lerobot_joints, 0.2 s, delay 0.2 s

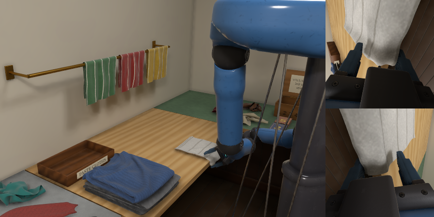R joints -4 6 67 54 -37 -161, 583 -68 0, 62 53 -57, 43 38 82, 66. L joints -47 9 63 -57 -78 14, 478 54 0, 62 53 -58, -44 -37 -82, 66. Torso joints 751. Base. Camera -800 709 769, 90 -28 -33, -29 -96 2
{"right_j1.pos": -4.4, "right_j2.pos": 5.7, "right_j3.pos": 67.0, "right_j4.pos": 54.0, "right_j5.pos": -36.8, "right_j6.pos": -160.8, "right_grip.pos": 70, "left_j1.pos": -47.3, "left_j2.pos": 8.8, "left_j3.pos": 63.2, "left_j4.pos": -56.6, "left_j5.pos": -78.1, "left_j6.pos": 13.8, "left_grip.pos": 71, "t1.pos": 751.2, "forward.pos": 0.0, "left.pos": 0.0, "turn_left.pos": 0.0}

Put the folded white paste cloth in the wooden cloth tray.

{"right_j1.pos": -4.3, "right_j2.pos": 4.4, "right_j3.pos": 71.5, "right_j4.pos": 50.8, "right_j5.pos": -39.0, "right_j6.pos": -156.7, "right_grip.pos": 70, "left_j1.pos": -47.5, "left_j2.pos": 7.6, "left_j3.pos": 67.7, "left_j4.pos": -56.1, "left_j5.pos": -80.2, "left_j6.pos": 11.1, "left_grip.pos": 71, "t1.pos": 751.2, "forward.pos": 0.0, "left.pos": 0.0, "turn_left.pos": 0.0}
